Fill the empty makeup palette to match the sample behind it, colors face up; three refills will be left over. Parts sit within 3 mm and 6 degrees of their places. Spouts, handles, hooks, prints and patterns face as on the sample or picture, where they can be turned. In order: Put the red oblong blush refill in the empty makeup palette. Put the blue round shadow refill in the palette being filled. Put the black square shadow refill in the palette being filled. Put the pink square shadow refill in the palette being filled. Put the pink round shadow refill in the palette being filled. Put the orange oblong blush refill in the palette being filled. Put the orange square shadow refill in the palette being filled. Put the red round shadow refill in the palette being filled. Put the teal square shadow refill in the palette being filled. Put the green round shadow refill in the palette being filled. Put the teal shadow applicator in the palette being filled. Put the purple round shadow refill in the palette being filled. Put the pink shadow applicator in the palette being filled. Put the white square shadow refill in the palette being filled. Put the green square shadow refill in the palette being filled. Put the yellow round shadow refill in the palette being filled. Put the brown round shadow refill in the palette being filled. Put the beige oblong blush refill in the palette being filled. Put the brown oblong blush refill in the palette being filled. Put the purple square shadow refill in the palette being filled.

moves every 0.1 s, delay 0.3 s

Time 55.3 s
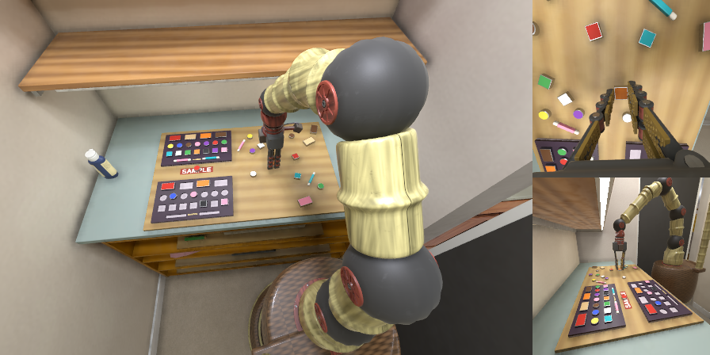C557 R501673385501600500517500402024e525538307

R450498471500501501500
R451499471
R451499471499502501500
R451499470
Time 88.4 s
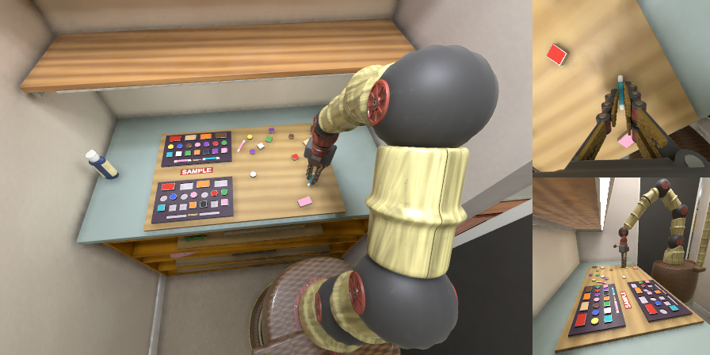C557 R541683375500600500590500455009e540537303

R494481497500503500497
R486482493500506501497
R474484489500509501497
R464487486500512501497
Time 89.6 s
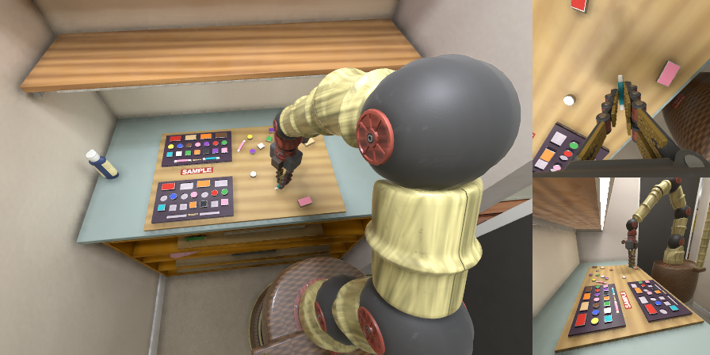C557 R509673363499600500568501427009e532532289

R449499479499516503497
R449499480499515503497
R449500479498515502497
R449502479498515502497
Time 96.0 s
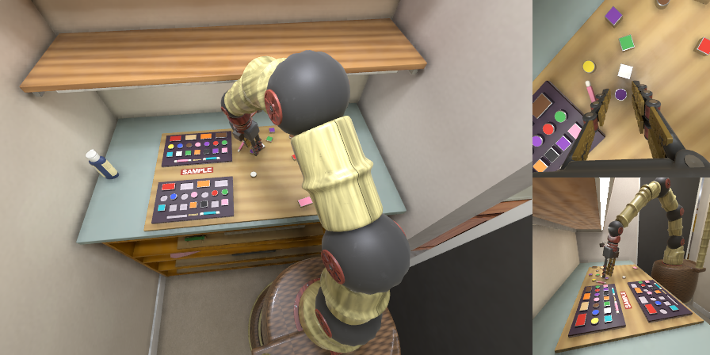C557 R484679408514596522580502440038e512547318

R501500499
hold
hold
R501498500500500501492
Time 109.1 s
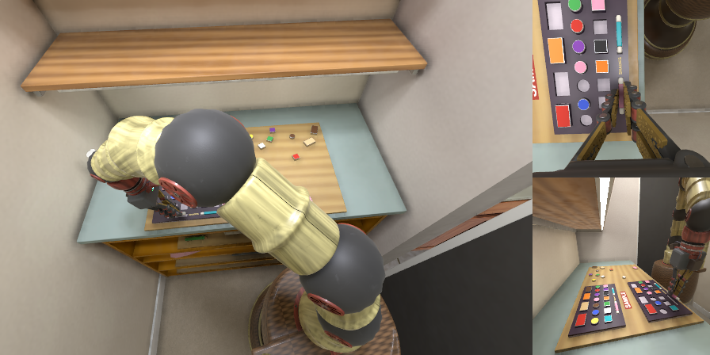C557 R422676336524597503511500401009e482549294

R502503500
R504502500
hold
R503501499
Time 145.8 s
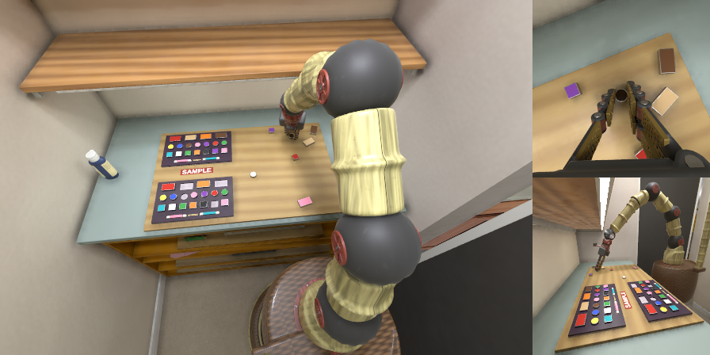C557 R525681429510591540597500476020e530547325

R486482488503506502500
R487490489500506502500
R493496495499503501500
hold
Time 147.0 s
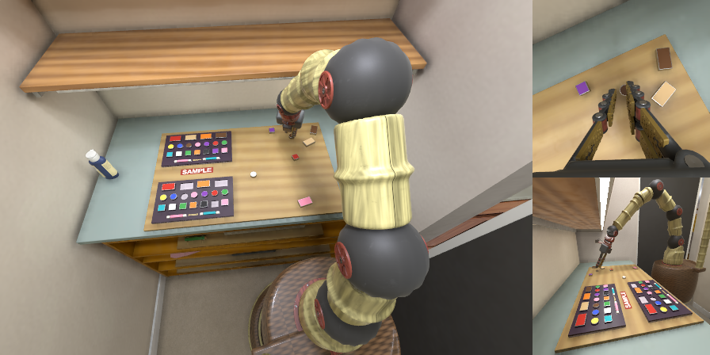C557 R522675427510589543596503472018e530544319

R501497499500500500500
hold
hold
R500499499
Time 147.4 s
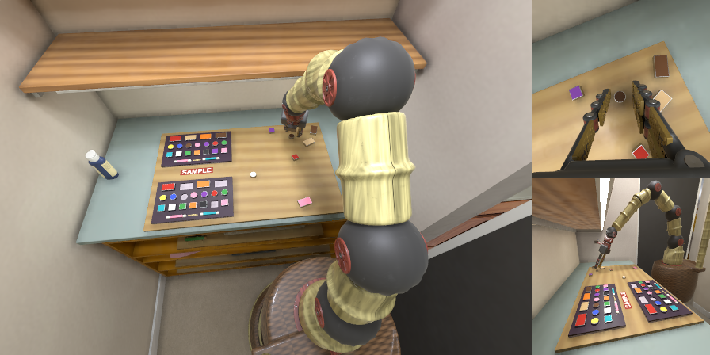C557 R526677429509589545597502476038e531545320

hold
hold
hold
R499503499499500500500
R497507500498500500500
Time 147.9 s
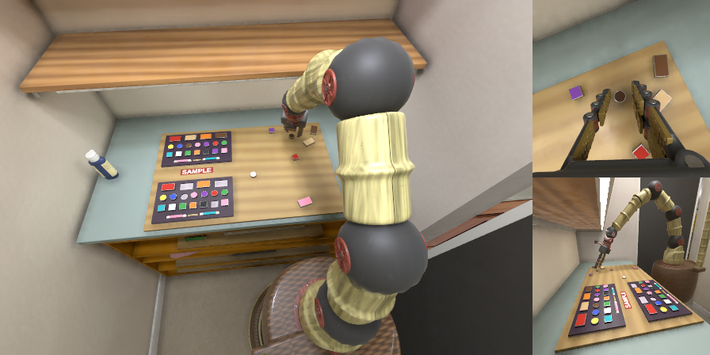C557 R526677429509589544597502476038e531545321

R498510500497500499500
R499508501496500499485
R500505500
R500503499
hold
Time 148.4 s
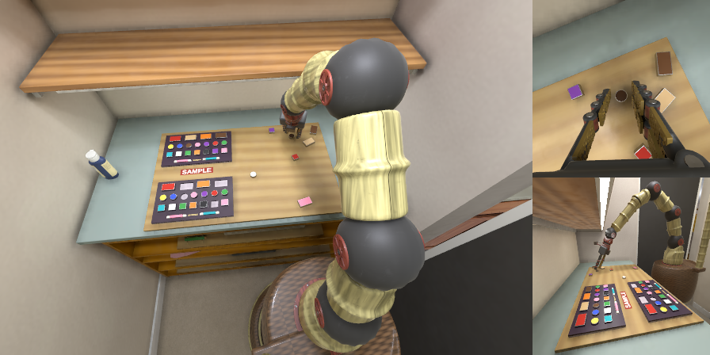C557 R525679429509590543597501475038e530546323

hold
hold
R501499499500500500494
hold
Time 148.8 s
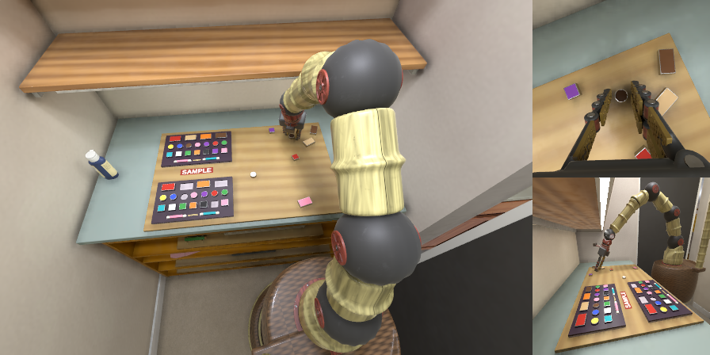C557 R525682429510591540597500475032e530547325

R501498499
R500493499502500501500
R500486498504500501500
R496480495505502501500
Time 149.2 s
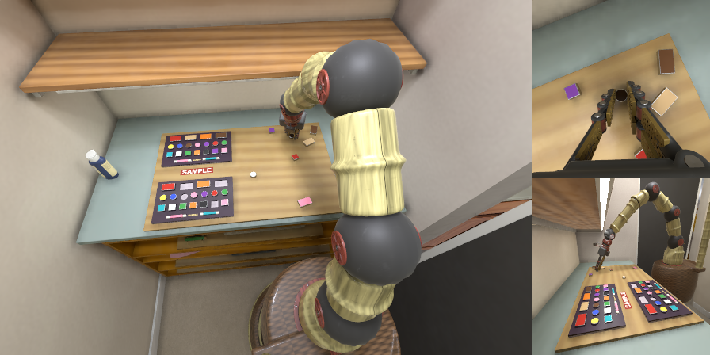C557 R525681429510591540597500475020e530547325

R490480490503505502500
R479485484500508503500
R469491477497511503500
R460495472494513503500
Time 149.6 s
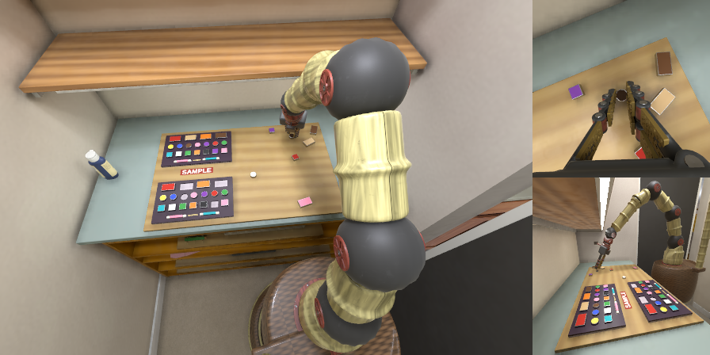C557 R524677428510590543597502475018e530545321

R455497469493515503500
R453499466493515503500
R453500465494515503500
R454499465495515503500
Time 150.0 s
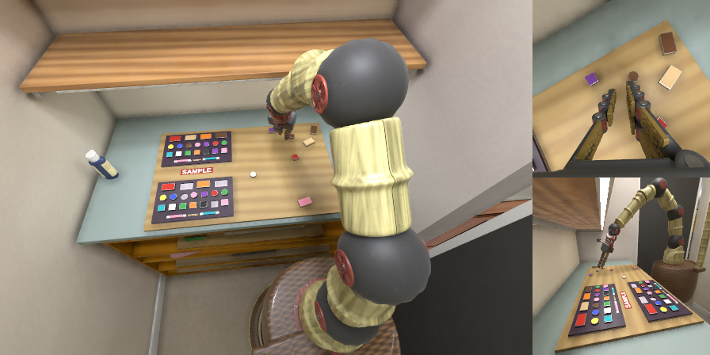C557 R513673421512591540592505461018e525542315

R454498466497516503500
R454498466497516503500
R454499466497515503500
R454499466497515502500
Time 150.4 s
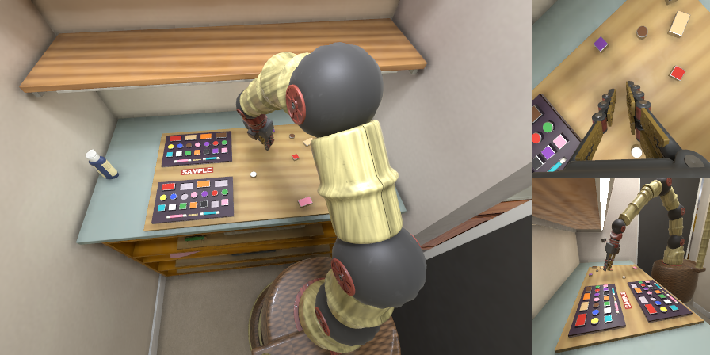C557 R497673409516594531583504445018e517542312

R454499465498515502500
R453499465498515502500
R454499465498515502500
R454499466497516501500
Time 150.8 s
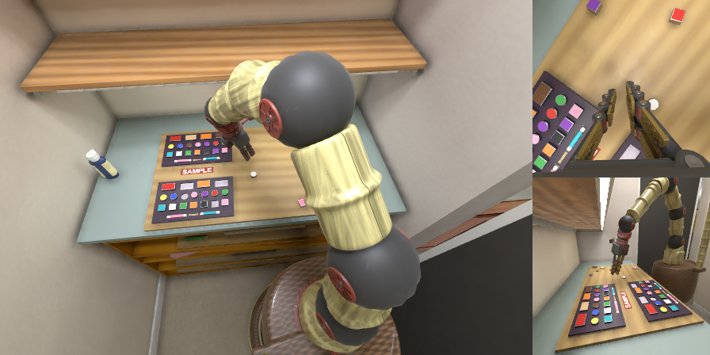C557 R477673394520595523567504426018e509543309

R454499466498516501500
R453499466498515501500
R454499465498515500500
R454499465498515500500
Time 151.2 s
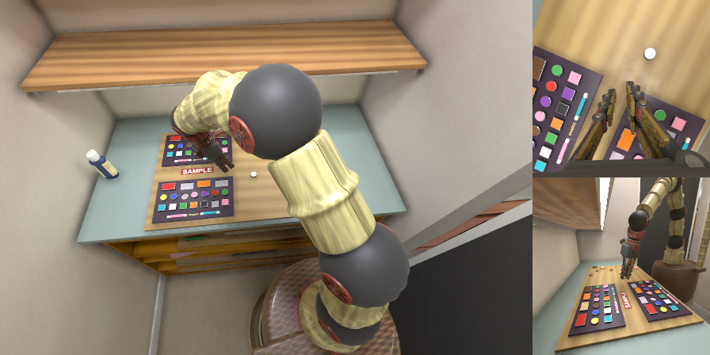C557 R458673381523596517550503414018e500545306

R455500466498516500500
R460501470499514500500
R466503475499513500500
R476504481499510500500
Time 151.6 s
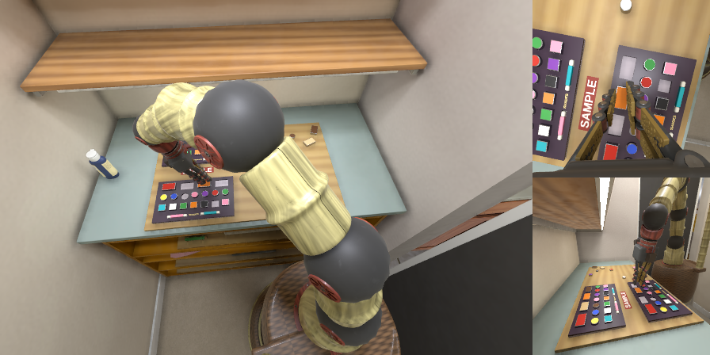C557 R440673367527596510531501405018e489549305

R486504488499507500500
R494502494
R499500498500501501500
R501498499
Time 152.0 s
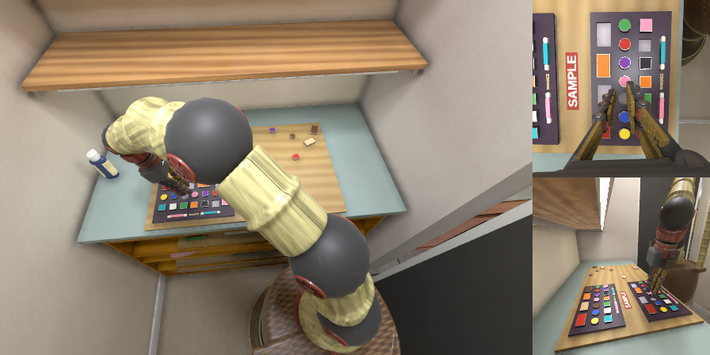C557 R426674357530595504513500401018e481554304

hold
hold
hold
hold
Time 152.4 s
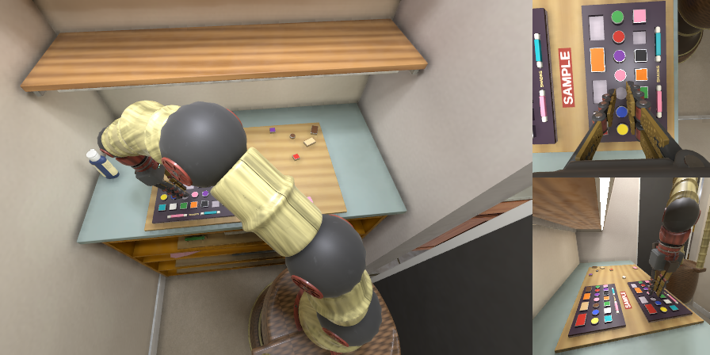C557 R424675355529596503510500401018e479555304

R502498500
hold
R502498500
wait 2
R506497503500498500520
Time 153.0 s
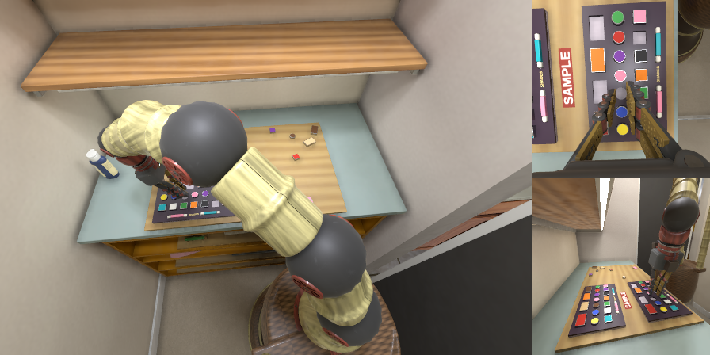C557 R424675356529596503510500401018e479554304

R512495507500495501500
R523493515500491501500
R533493521501488501500
R541495527501486501500
R545497531501486501500
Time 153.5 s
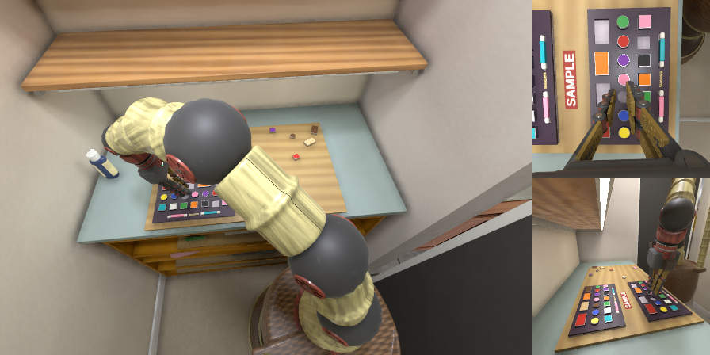C557 R427675358529596504515500401018e481554304

R547497533501485501500
R548498533501485500500
R548498532502484500500
R547498532502485500500
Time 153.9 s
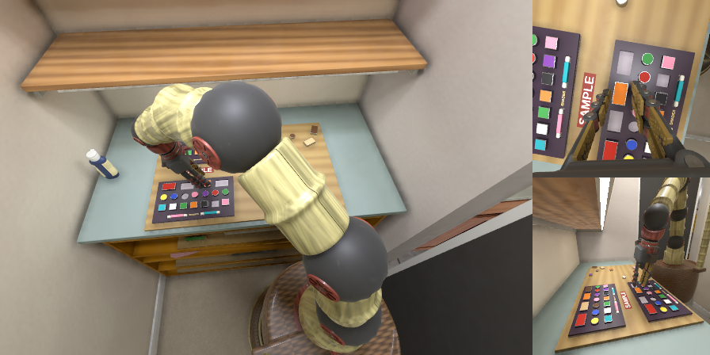C557 R442674369526596510533501406038e490549305

R547497533502485499500
R548498533502485499500
R548498533503484499500
R548498532503485499500
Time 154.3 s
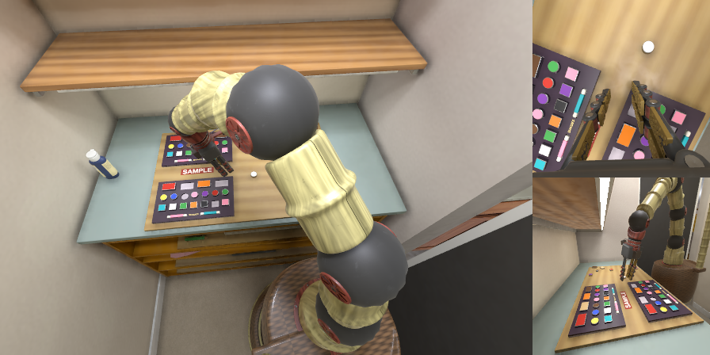C557 R461674382522596516553502415038e500545307

R548497533503485498500
R548498533503485498500
R548499533503485498500
R548498533503485497500
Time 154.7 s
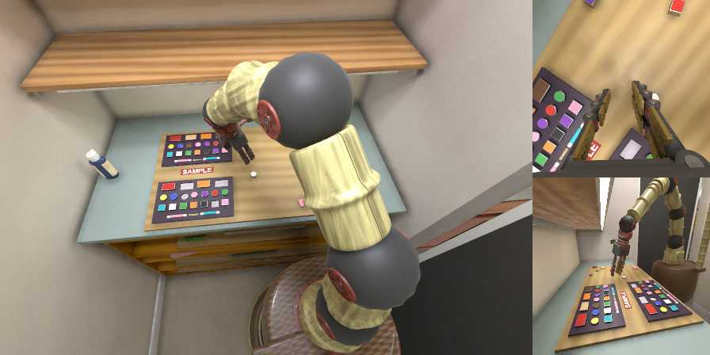C557 R479674396518596523569504428038e510543309

R548498533503485497500
R548498534504485497500
R548499533505485497500
R547500532507485497500
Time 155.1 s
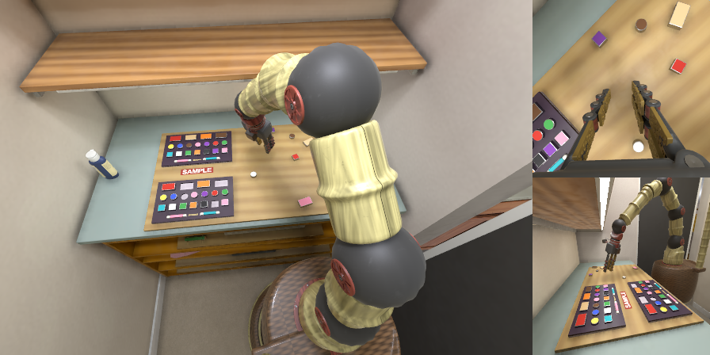C557 R498674409515594529583504445038e518542312

R542502528507486496500
R536503524506488496500
R525504517504491497500
R517504511503494498500
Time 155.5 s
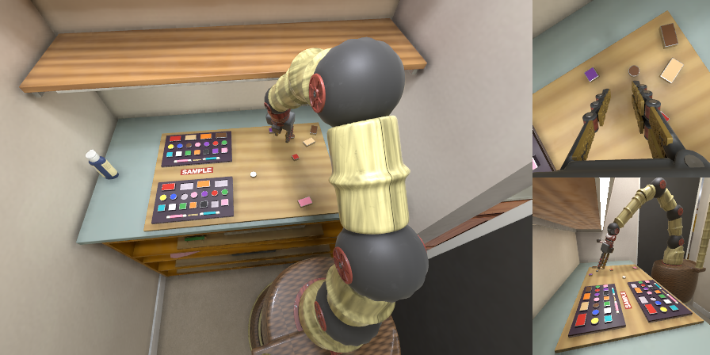C557 R516674422511592538593504464038e526543317

R508502505502497499500
hold
hold
hold
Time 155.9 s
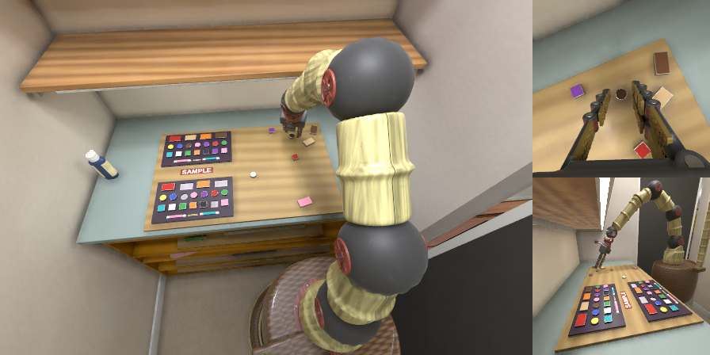C557 R525677428509589544597502475038e531544320

hold
hold
hold
R500498499
hold
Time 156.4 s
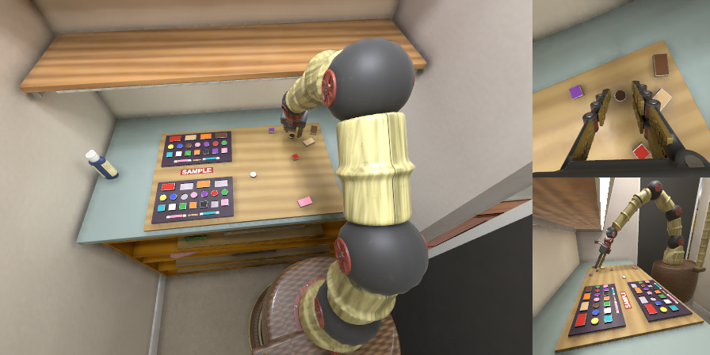C557 R525677429510589544597502475038e531545320

hold
R499502500499499500500
R499506501498499500500
R499510502497500499500
R500509501496500499484
R500506500
R501503499
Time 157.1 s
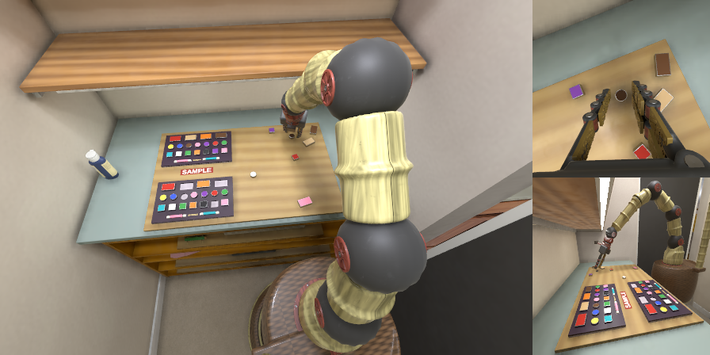C557 R525678429509590543597502476038e531545322

hold
hold
R500498499
R500498499500500500496
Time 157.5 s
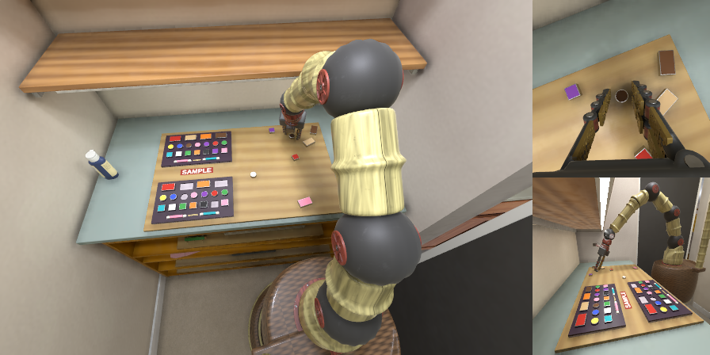C557 R525681429510591540597500476035e530547325

hold
hold
R501499499500500500497
hold
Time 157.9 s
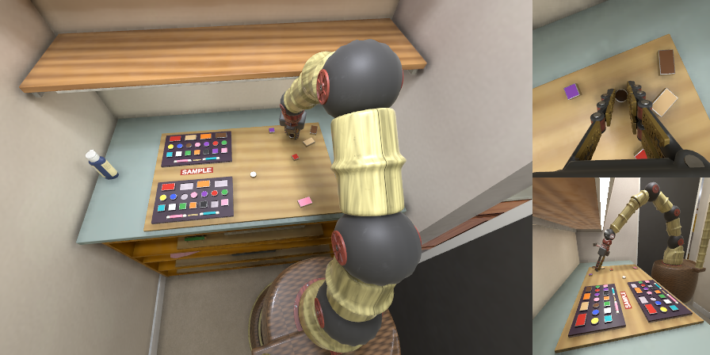C557 R525681429510591540597500476021e530547325

hold
R500496499501500500500
R500489499503500501500
R498483497504501501500
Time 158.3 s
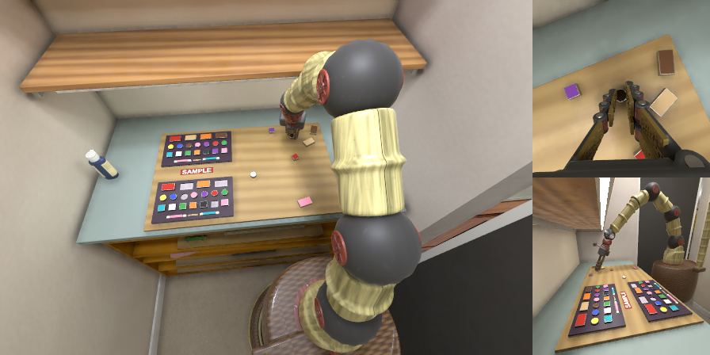C557 R525681429510591540597500476016e530547325

R494480493504504502503
R484482487502507502500
R474487480499510503500
R464493474496512503500
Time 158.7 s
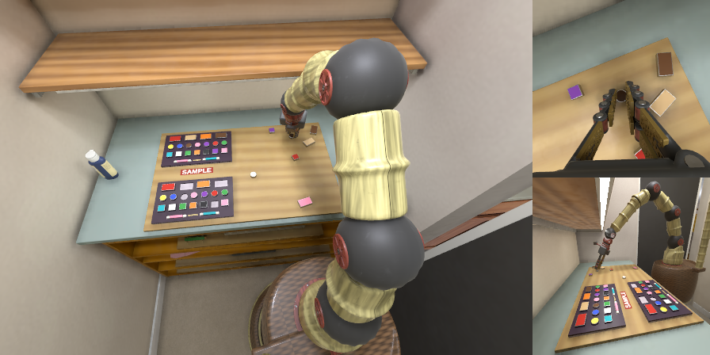C557 R525678429510590543597501476016e530545322

R458497470493514504500
R454499467493515503500
R453499466493515503500
R453499465495515503500
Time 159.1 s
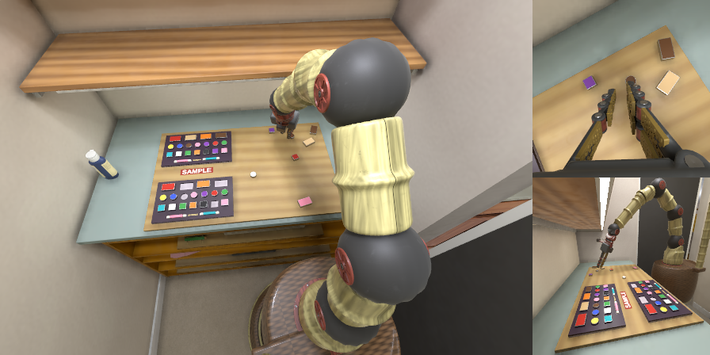C557 R515673422512590541593504464019e526543316

R454499466496515503500
R454499465497515503500
R453499466497516503500
R453499465497516502500
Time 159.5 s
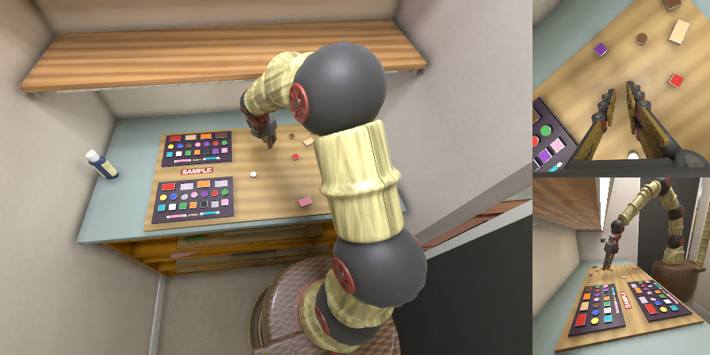C557 R497673409516594531583504445019e519542312

R454499466497515502500
R454499466497515502500
R454499465498515502500
R454499465498515501500
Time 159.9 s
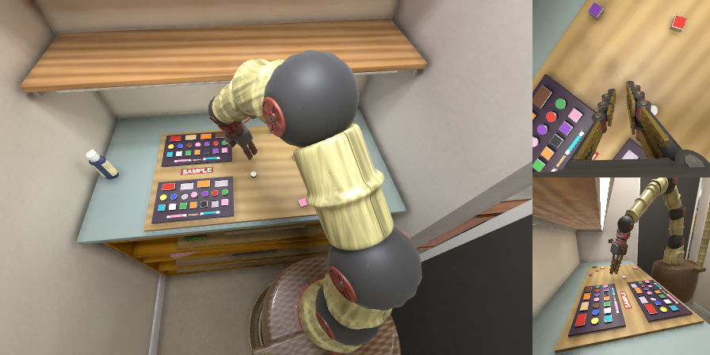C557 R479673396520595524569504428019e510543309

R454499465498515501500
R454499465498516501500
R454499465498516501500
R454499465498516501500
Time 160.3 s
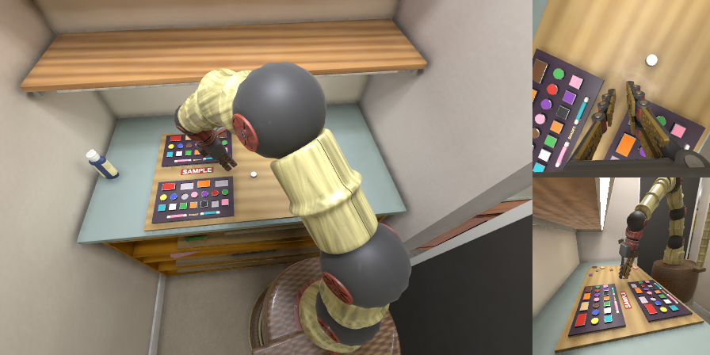C557 R460673382523596518553503415019e501544307

R454499466498515500500
R457500468498514500500
R462503471499514500500
R471504478499512500500
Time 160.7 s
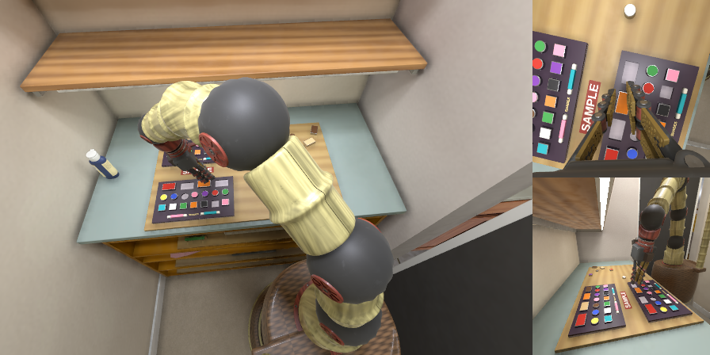C557 R442673369526596511533502406019e491548305

R481505485499508500500
R490503492499505500500
hold
R500498499
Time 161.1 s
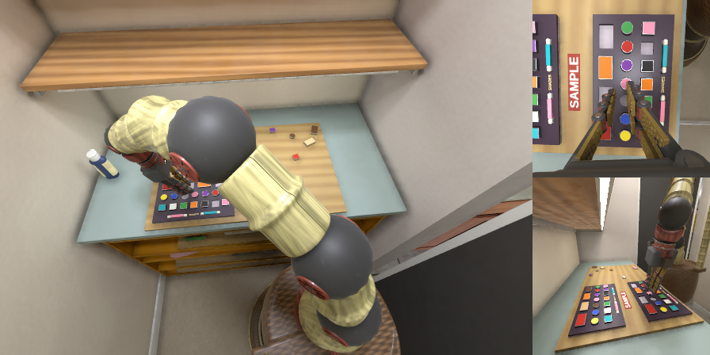C557 R427674358529596505515501401019e482553304

R501498499
hold
hold
hold
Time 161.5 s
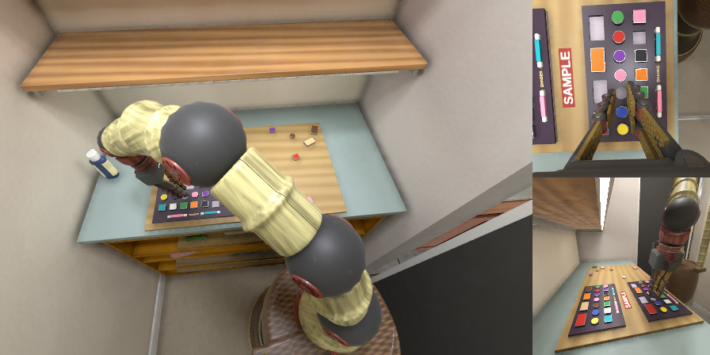C557 R424675356530595503510500401019e479555304

R502498500
hold
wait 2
R506497503500498501519
R513495507500495501500
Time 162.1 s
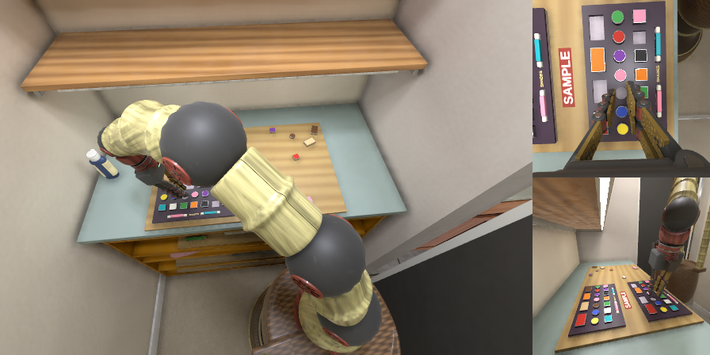C557 R424675356529596503510500401019e479555304

R524493515501491501500
R532493521501488501500
R540495527501486501500
R545497531501485501500
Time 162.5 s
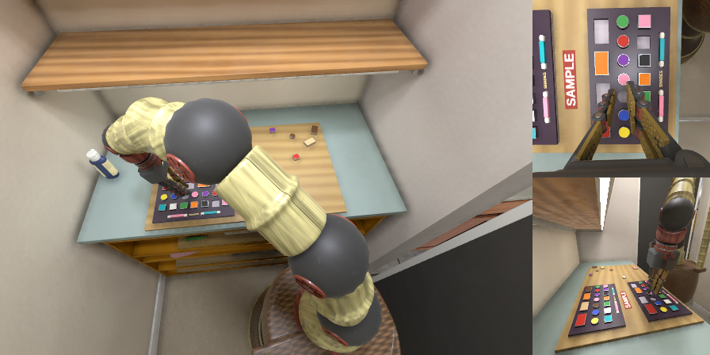C557 R427675358528596504515500401020e481554304

R548498533501485500500
R548498533501485500500
R547498533502485500500
R547497533502485500500
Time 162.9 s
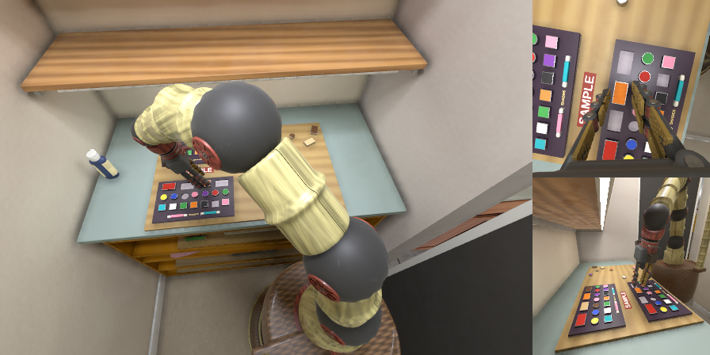C557 R440674367526596509531501405038e490549305

R548498532502485499500
R548498532502485499500
R548498533503484499500
R548498533503484499500
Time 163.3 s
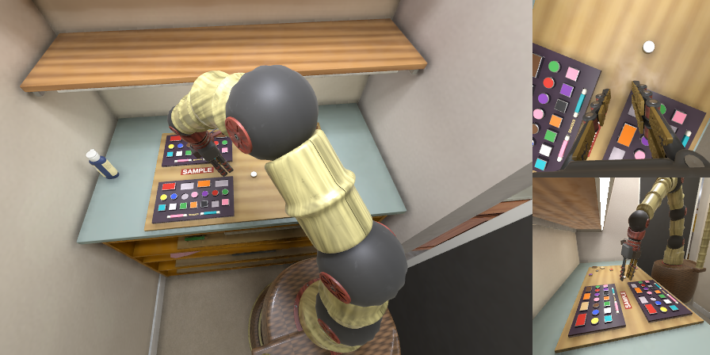C557 R461673382522596516553502415038e500545307

R548498533503485498500
R548498533503485498500
R548498533503485498500
R548498533503485497500
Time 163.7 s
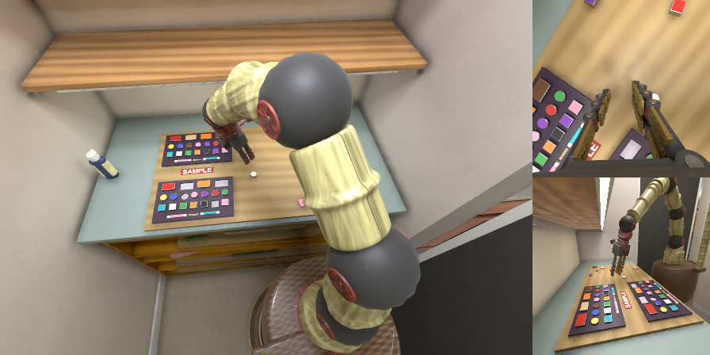C557 R479674396518596523570504429038e510543309

R548498533503485497500
R548498533503485497500
R548499533505485497500
R547500532507485497500
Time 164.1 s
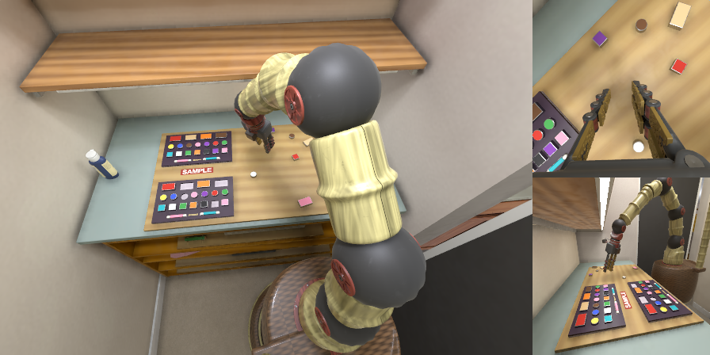C557 R498674409515594530583504445038e518542312

R542502528507486497500
R536503524507488496500
R526504517505491497500
R516504511503494498500
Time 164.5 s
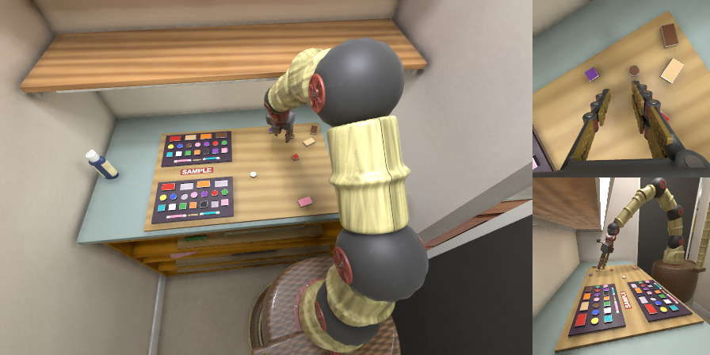C557 R514674420512592537592504462038e526543317

R508501505501497499500
hold
R500498500
hold
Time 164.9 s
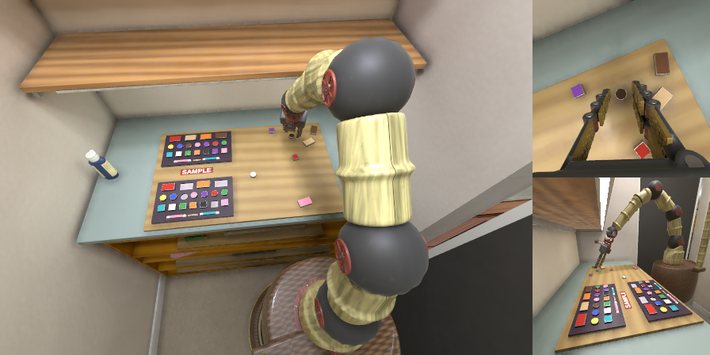C557 R525676428509589544597502475038e531544320

hold
hold
hold
R500498498
hold
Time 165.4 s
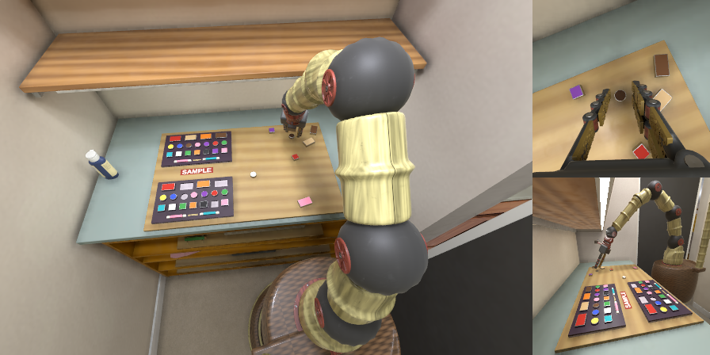C557 R525677429509589544597502476038e531545321

hold
R500499499
hold
hold
R499502501499500500500
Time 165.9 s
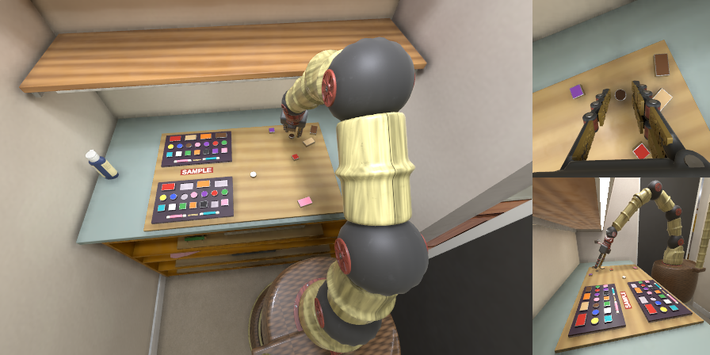C557 R525677429509589544597502476038e531545320

R499506502498500499500
R499509503497500499500
R500509501496500500484
R501506500
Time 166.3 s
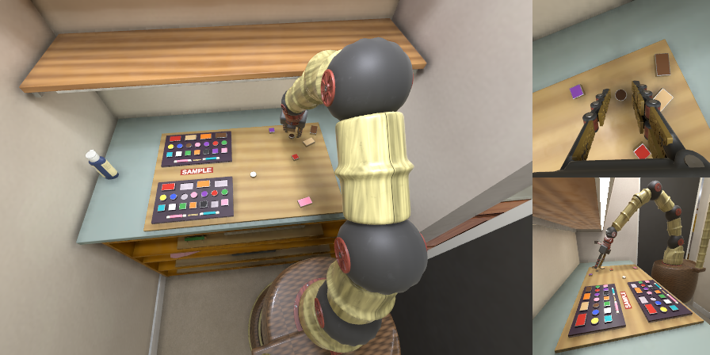C557 R525677429509590543597502476038e531545321

R501503499499500500500
hold
R500499498
hold
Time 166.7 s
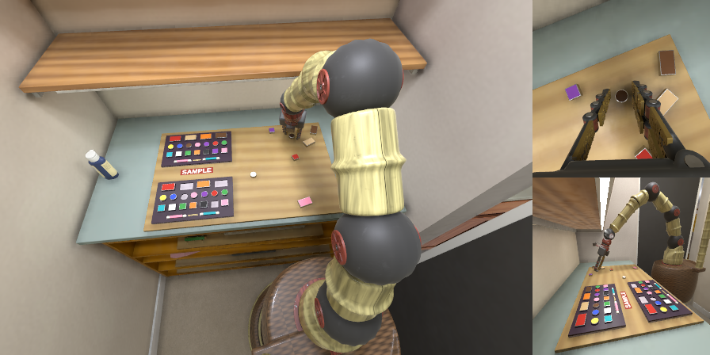C557 R525681429510591539597500476038e530547325

R500499499500500500494
hold
hold
hold
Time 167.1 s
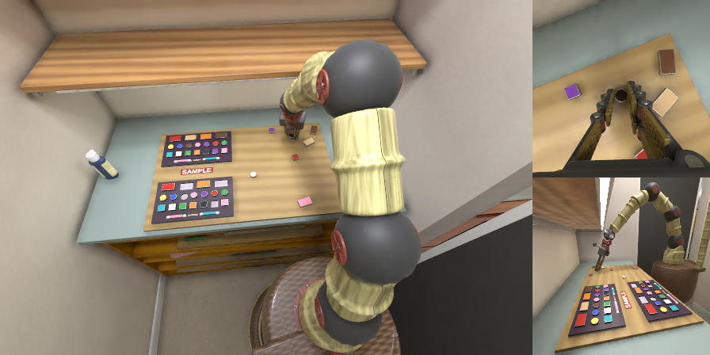C557 R525682429510591540597500476022e530547325

R501498499501500500500
R501493499503500500500
R500486498505500501500
R496480495505502502500
